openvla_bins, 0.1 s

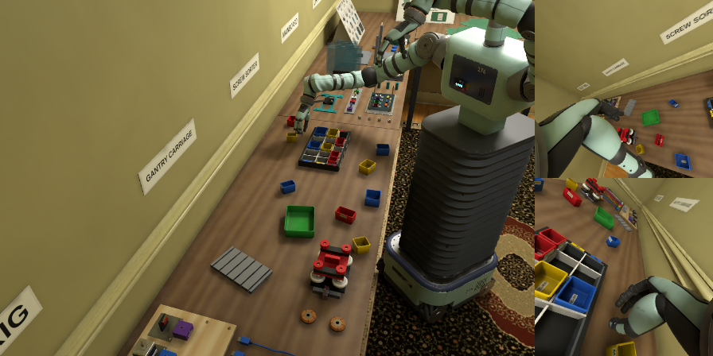R 151 -203 1784, 6 81 58, -65 47 -59, 16, tips 13 25 104, 20 54 105, 5 54 105. L 376 -360 1255, 5 81 59, 89 -30 33, 81, tips 13 10 103, 18 -89 104, 3 -90 105. Base. Camera 985, -4 -80 -59

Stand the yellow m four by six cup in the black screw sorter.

121 124 133 129 149 143 51 128 128 128 128 128 128 128 128 128 128 128 128 128 128 128 255 128 128 128 128 128 128 128 128 128 128 128 128
